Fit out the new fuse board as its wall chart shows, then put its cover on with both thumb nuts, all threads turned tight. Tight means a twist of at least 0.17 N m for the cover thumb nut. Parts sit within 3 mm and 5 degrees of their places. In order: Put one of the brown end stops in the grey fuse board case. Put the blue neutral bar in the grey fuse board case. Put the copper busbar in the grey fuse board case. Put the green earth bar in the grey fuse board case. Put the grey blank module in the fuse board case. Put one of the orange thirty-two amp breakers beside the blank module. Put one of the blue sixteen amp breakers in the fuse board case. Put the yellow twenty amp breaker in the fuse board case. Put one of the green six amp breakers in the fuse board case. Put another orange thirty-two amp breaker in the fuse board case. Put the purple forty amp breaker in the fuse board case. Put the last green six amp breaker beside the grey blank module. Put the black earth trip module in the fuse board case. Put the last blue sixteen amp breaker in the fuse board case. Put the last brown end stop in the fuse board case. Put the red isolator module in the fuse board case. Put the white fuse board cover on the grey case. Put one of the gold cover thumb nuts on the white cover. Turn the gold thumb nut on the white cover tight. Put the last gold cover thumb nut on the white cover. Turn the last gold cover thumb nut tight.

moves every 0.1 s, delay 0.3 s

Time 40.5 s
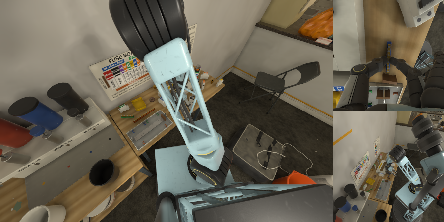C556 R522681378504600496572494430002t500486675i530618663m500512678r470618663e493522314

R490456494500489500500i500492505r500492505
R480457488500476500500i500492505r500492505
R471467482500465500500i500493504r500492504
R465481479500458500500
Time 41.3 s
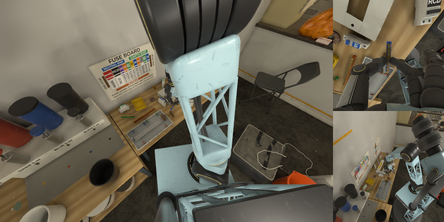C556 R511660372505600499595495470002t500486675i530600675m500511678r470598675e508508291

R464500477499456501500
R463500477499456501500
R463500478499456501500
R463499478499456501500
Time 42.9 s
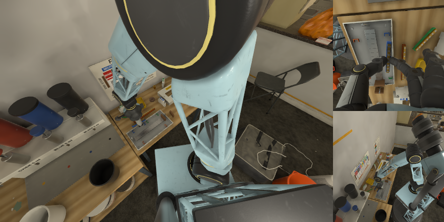C556 R451666335499600504441496580002t500486675i530598675m500511678r470594676e507508284

R501505501
hold
hold
hold
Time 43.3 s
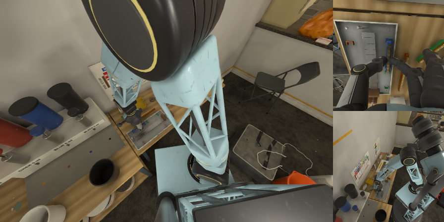C556 R450676334499600503434497575002t500486675i530598675m500511678r470594676e498511288

R500500500
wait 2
R500500500
R500501500499500501500
R500502500
R501502500
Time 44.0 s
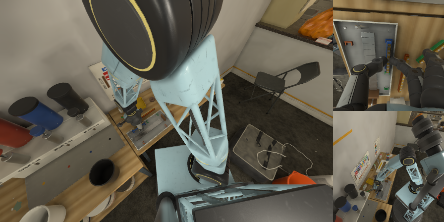C556 R450677334499600503434497575002t500486675i530598675m500511678r470594676e498511289

R500503500
R500504500
R500505500
R500504500
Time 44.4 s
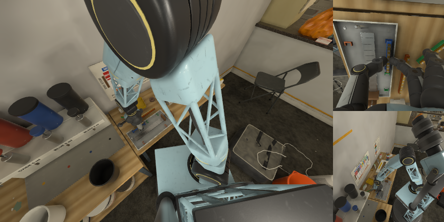C556 R450677334498600502434497575002t500486675i530598675m500511678r470594676e498512290

R500503500
hold
hold
Rt500506498m500492497
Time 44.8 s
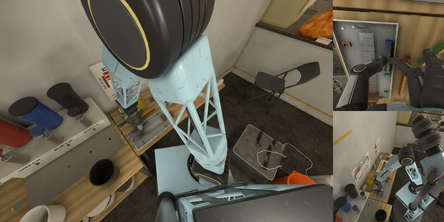C556 R450679334498600502434497575002t500486675i530598675m500511678r470594676e497513291

Rt500499500m500499500
Rm500501500
R500500500t500499500
R500497500t500499500m500501500
R500493500t500499500i500502499m500501500r500502499
R500491500t500495500m500505500
R500492500500501501500t500496500i500507496r500508496
R500495501i500515491r500515492
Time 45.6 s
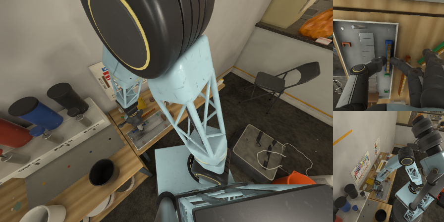C556 R450679334498600502434497575006t500484676i530598675m500514678r470594676e497512291

Ri500516490r500521488
Ri500515490r500516490
Ri500511491r500512491
Rt500502500i500509492m500498500r500510492
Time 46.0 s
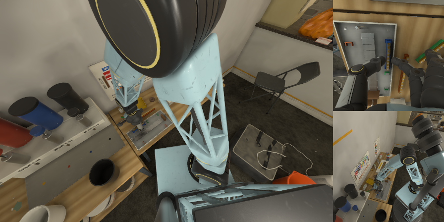C556 R449676334497600503435496576014t500480676i530605672m500518678r470602672e499511290

Rt500505500m500495500
R500501499m500495500
Rt500505500m500495500
R500500500t500505500m500495500
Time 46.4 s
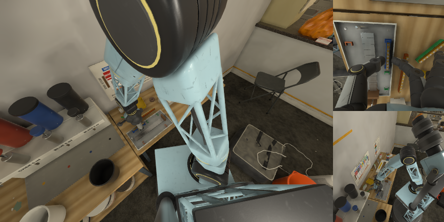C556 R449676335497600502435496576015t500480676i530621660m500518678r470621660e499511290

Rt500505500m500495500
Rt500505500m500495500
Rt500504499m500494498r500499501
Rt500515493i500496504m500477488r500495504
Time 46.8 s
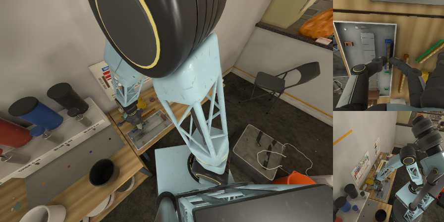C556 R449676334497600502435496576003t500486676i530624657m500512678r470625657e499511290

Rt500521489i500493506m500469482r500493506
R500501500t500514493i500493506m500478489r500493506
R500505500t500507497i500492506m500488495r500492506
R500510500t500501499i500492506m500497499r500492506
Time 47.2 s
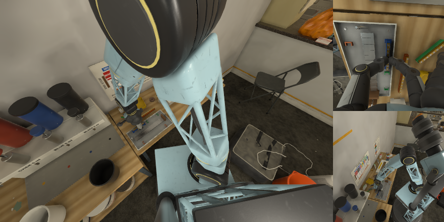C556 R449676334497600502435496576000t500489676i530624657m500508678r470624658e499511290

R500515500t500500499i500492506m500498499r500492506
R500519500t500502499i500493505m500495498r500493505
R500518500i500499501m500494498r500499501
R500517501i500503497r500503497
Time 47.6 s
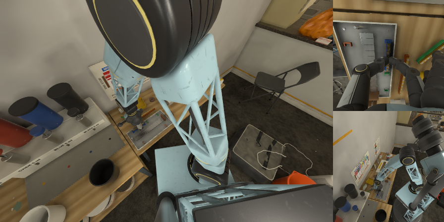C556 R449678335497600502435496576000t500491675i530614665m500508677r470614665e498512291

Rt500502501i500506495r500506495
R500516501i500506495r500506495
R500509501m500494499
R500501501t500503501i500503498m500492498r500503498
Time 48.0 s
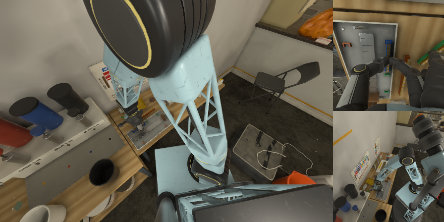C556 R449679335497600503435496576000t500491673i530610668m500508676r470610668e496513292

R500499501e499500496
R500499500m500493498
Ri500501500r500501500
hold
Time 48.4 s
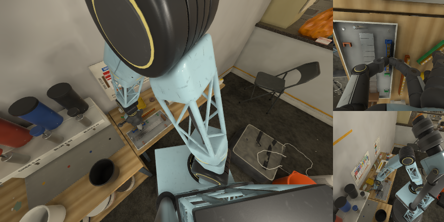C556 R449678334497600502435496575000t500491674i530616664m500508677r470616664e498512291

hold
R501501500501500501500i500500499r500500499
R501501500502500502500t500500499i500502498m500496498r500502498
R501502500503500502500t500494500i500505496m500504499r500505496
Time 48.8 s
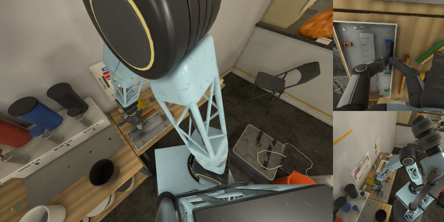C556 R449677334497600502435496576000t500490675i530619662m500509678r470619662e498512290

R501503500503500502500t500491501i500504496m500509500r500504496
R501505499t500490501i500505496r500505496
R501506499t500491502i500505496r500505496
R500506500t500495501i500508493r500508493
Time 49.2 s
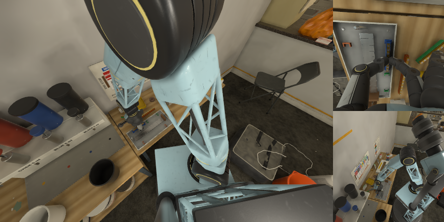C556 R449678334495600505435493575000t500489675i530617664m500509678r470617664e498511289

R500505500t500499500i500505496r500505496
Ri500503497r500503497
Rm500503501
hold
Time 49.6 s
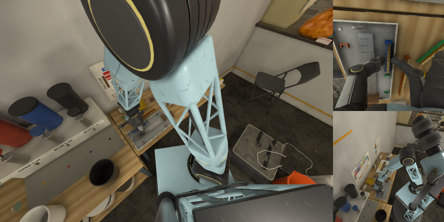C556 R450680334494600506435491575014t500479676i530622660m500516678r470622660e498512289

Rm500504502
Rt500502500m500502501
Rt500505500m500498501
hold
Rt500505500m500497501
Rt500499500m500500501
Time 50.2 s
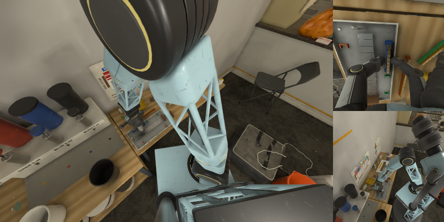C556 R450680334494600506435491575012t500480676i530625657m500515677r470625657e497512290

Rt500505498i500498502m500494498r500498502
Ri500495505r500495505
Rt500506498i500493506m500494498r500493506
Ri500495504r500495504
hold
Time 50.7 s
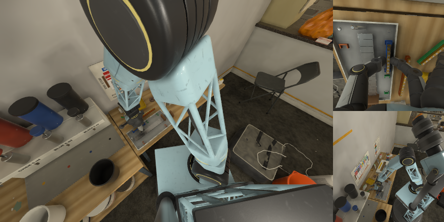C556 R449680334494600506435491575007t500483676i530624657m500513678r470624657e497512290

Ri500497502m500494498r500497502
R500500501i500497502r500497502
R500499501
hold
R500499500
R500499500t500506498i500498501m500493497r500498501
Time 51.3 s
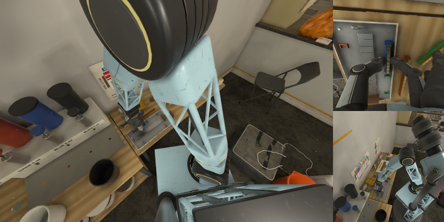C556 R450680334494600506435491575005t500484676i530616664m500512677r470616664e497512290

Ri500497502m500492497r500497502
Rt500507498i500496503m500490496r500496503
Rt500507497i500496503m500489495r500496503
Rt500508497i500496503m500488495r500496503
R500498500t500509496i500496503m500487494r500496503
Rt500510496i500496503m500486494r500496503
R501498500i500496502m500485493r500496502
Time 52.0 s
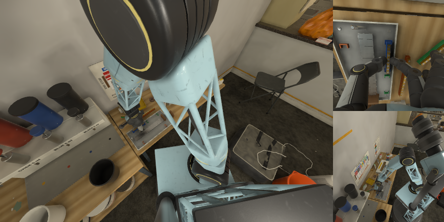C556 R450680334494600506435491575004t500485676i530611667m500512677r470611667e497512289

Rt500511496m500484493
Rt500512495i500497501m500483492r500497501
R500498500i500495502m500481491r500496502
Rt500513494i500495503m500480490r500495503
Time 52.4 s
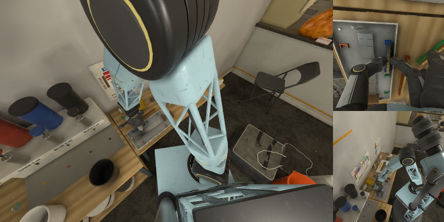C556 R450680334494600506435491575003t500485675i530606671m500512677r470606671e498512289

Rt500514494i500495503m500479490r500494503
Rt500511496m500484493r500497502
R500498500500499500500t500504499i500501499m500494498r500501499
Rt500499500i500503498m500501500r500504498
hold
R501499500500501500500t500499499m500501499
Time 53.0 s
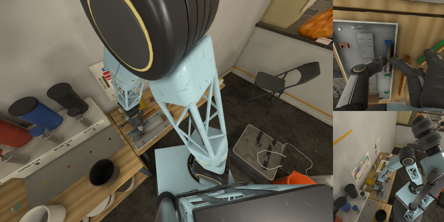C556 R450680334494600506435491575002t500486676i530599674m500511677r470599674e497512289

hold
R501499500500500500500t500497500m500503500
R500494501500498500500t500493500i500508496m500507500r500507496
R501488502499494501500t500490500i500515491m500510500r500515491
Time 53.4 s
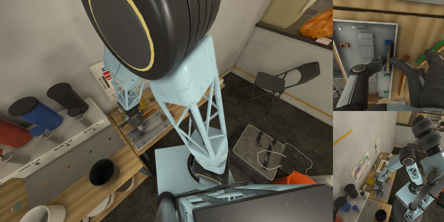C556 R450679334494600506434491575006t500483676i530601673m500513678r470602673e498512289

R501487504498486502500i500517489m500509501r500516489
R502490507498479502500i500514490r500513490
R502494509497474502500i500509493r500505495
R502496509496472502500i500505496r500507494
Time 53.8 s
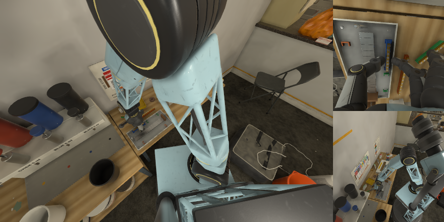C556 R450677335493600506432492573018t500478676i530609669m500519677r470609669e500511289

R503497510496471502500i500502498
R503498510496469501500r500507494
R503499512495465501500i500501499
R503500513494462500500i500503497r500504496e500508526
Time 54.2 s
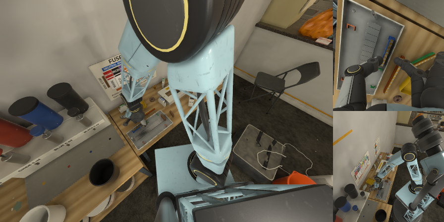C556 R450674338490599499411492546028t500473676i530623658m500524678r470617663e507510296

R502501514494459500500
R501501514495457499500r500503497
R502500515495457498500r500503497
R503500514495457497500
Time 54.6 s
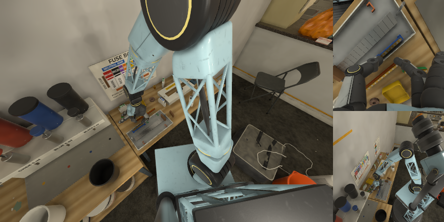C557 R452673342493599488400492499028t500473676i530622659m500524678r470622659e509512306

R502500513496456496500i500504496
R501501513497456495500
R501501512497457494500r500503497e484511509
R502500512498457494500e485509505
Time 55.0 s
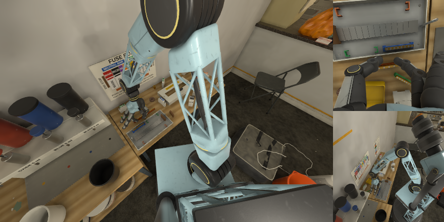C556 R453673348506598480420492441028t500473676i530622659m500524678r470621660e507517317

R502500511499457494500e487506501
R502500511500457494500r500503497
R502501511501457495500
R502500510502457495500r500503497
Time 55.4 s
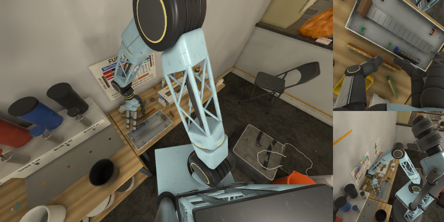C556 R454674353525596485470493405028t500473676i530622659m500524678r470620661e502521322

R503499509503461495500r500503497
R503500507504467496500r500503497
R502500505503477498500r500503497
R502500502502487499500
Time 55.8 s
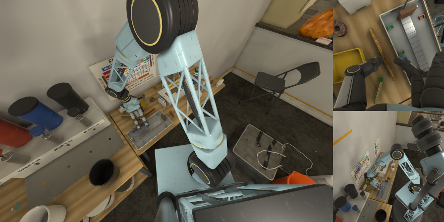C557 R455674358536593505530493405028t500473676i530622659m500524678r470618662e499522321

R501500501501494500500r500505496
R500500500500497500500
R500499500500499500500
Rr500505496
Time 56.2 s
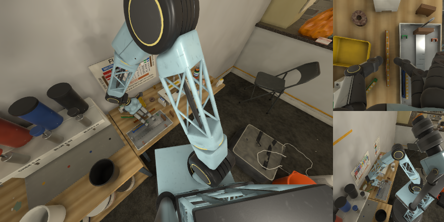C556 R456674361535591521561494421028t500473676i530622659m500524678r470616665e499521318

Rr500504496
hold
R501502500t500502500i500503498m500497500r500503497
R501509500t500504500m500495500
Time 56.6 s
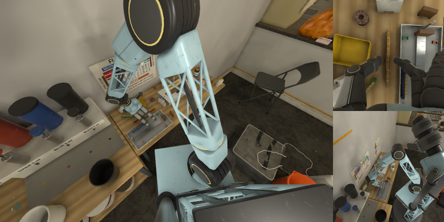C556 R456674361534591522564495423028t500473676i530622659m500524678r470621660e499521318

R500514500t500504500m500495500
R500516500t500504500
R500514500501500500500t500503499i500499501m500494498r500503497
R501508500t500499500i500501500m500499500r500504496
